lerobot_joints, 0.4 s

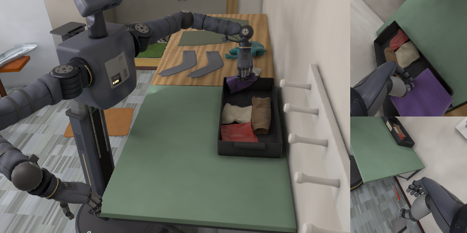R joints 85 100 -87 88 126 -75 -72, 382 -542 201, 0 0 -100, 57 82 0, 49, tips 15 15 124, 21 79 125, 4 79 125, -13 80 122, -28 82 110. L joints 63 84 -72 75 115 -77 -84, 426 559 121, -8 19 -98, -35 92 21, 1, tips 17 -40 123, 21 -56 125, 5 -56 124, -13 -52 122, -28 -53 109. Torso joints 702. Base. Camera 1043 -1032 1019, -45 70 -55, 86 51 -6
{"right_j1.pos": 84.9, "right_j2.pos": 99.6, "right_j3.pos": -86.9, "right_j4.pos": 87.8, "right_j5.pos": 125.9, "right_j6.pos": -74.6, "right_j7.pos": -72.4, "right_grip.pos": 51, "right_thumb_x.pos": 14.7, "right_thumb_y.pos": 14.7, "right_thumb_z.pos": 124.3, "right_index_x.pos": 21.3, "right_index_y.pos": 78.7, "right_index_z.pos": 125.2, "right_middle_x.pos": 3.5, "right_middle_y.pos": 78.8, "right_middle_z.pos": 125.2, "right_ring_x.pos": -12.9, "right_ring_y.pos": 79.7, "right_ring_z.pos": 121.8, "right_little_x.pos": -27.7, "right_little_y.pos": 82.0, "right_little_z.pos": 109.6, "left_j1.pos": 62.9, "left_j2.pos": 84.0, "left_j3.pos": -71.9, "left_j4.pos": 74.6, "left_j5.pos": 115.1, "left_j6.pos": -77.2, "left_j7.pos": -83.9, "left_grip.pos": 1, "left_thumb_x.pos": 16.8, "left_thumb_y.pos": -40.2, "left_thumb_z.pos": 123.5, "left_index_x.pos": 21.0, "left_index_y.pos": -56.2, "left_index_z.pos": 125.1, "left_middle_x.pos": 4.5, "left_middle_y.pos": -55.9, "left_middle_z.pos": 124.4, "left_ring_x.pos": -12.8, "left_ring_y.pos": -51.6, "left_ring_z.pos": 121.6, "left_little_x.pos": -27.9, "left_little_y.pos": -52.8, "left_little_z.pos": 109.0, "t1.pos": 701.6, "forward.pos": 0.0, "left.pos": 0.0, "turn_left.pos": 0.0}

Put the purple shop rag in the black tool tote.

{"right_j1.pos": 84.9, "right_j2.pos": 99.6, "right_j3.pos": -86.9, "right_j4.pos": 87.8, "right_j5.pos": 125.9, "right_j6.pos": -74.6, "right_j7.pos": -72.4, "right_grip.pos": 51, "right_thumb_x.pos": 14.9, "right_thumb_y.pos": 15.2, "right_thumb_z.pos": 124.3, "right_index_x.pos": 21.3, "right_index_y.pos": 78.8, "right_index_z.pos": 125.3, "right_middle_x.pos": 3.5, "right_middle_y.pos": 78.9, "right_middle_z.pos": 125.2, "right_ring_x.pos": -12.9, "right_ring_y.pos": 79.1, "right_ring_z.pos": 121.9, "right_little_x.pos": -27.7, "right_little_y.pos": 82.1, "right_little_z.pos": 109.5, "left_j1.pos": 63.9, "left_j2.pos": 78.8, "left_j3.pos": -79.4, "left_j4.pos": 80.8, "left_j5.pos": 108.2, "left_j6.pos": -68.2, "left_j7.pos": -75.4, "left_grip.pos": 0, "left_thumb_x.pos": 16.3, "left_thumb_y.pos": -47.6, "left_thumb_z.pos": 121.1, "left_index_x.pos": 20.6, "left_index_y.pos": -50.2, "left_index_z.pos": 123.0, "left_middle_x.pos": 4.6, "left_middle_y.pos": -54.2, "left_middle_z.pos": 123.6, "left_ring_x.pos": -12.7, "left_ring_y.pos": -51.2, "left_ring_z.pos": 121.4, "left_little_x.pos": -27.9, "left_little_y.pos": -52.7, "left_little_z.pos": 109.0, "t1.pos": 701.8, "forward.pos": 0.0, "left.pos": 0.0, "turn_left.pos": 0.0}
